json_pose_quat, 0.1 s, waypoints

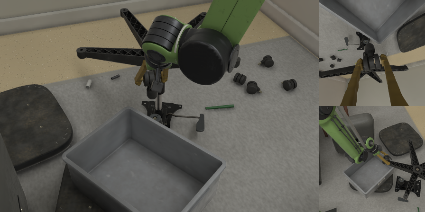R 427 -719 380, -14 -55 -82, 97 -25 1, 55. Camera 763 1 981, -34 -67 -66, -90 44 1
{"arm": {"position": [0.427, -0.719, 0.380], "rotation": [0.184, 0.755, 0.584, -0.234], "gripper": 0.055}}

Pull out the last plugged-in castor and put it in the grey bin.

{"arm": {"position": [0.429, -0.719, 0.379], "rotation": [0.187, 0.720, 0.635, -0.207], "gripper": 0.009}}
